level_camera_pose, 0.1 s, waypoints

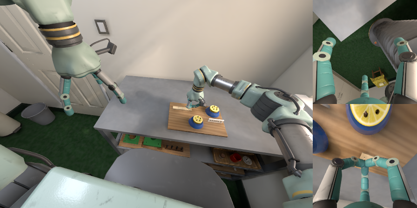R 228 523 449, 0 100 0, -96 0 29, 0, tips 0 -7 133, 7 4 133, -7 4 132. L -181 222 236, 0 100 0, 98 0 -21, 142, tips 0 82 147, 71 -41 147, -71 -41 147. Base. Camera 1428, 0 74 67, 100 0 0
R557631362500600500404500529000t500500500i500500500m500500500 L455556309500600500598500479142t500500500i500500500m500500500 B500500500

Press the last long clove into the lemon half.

R557623348500600500409500540000t500505497i494497496m506497496 B500499500
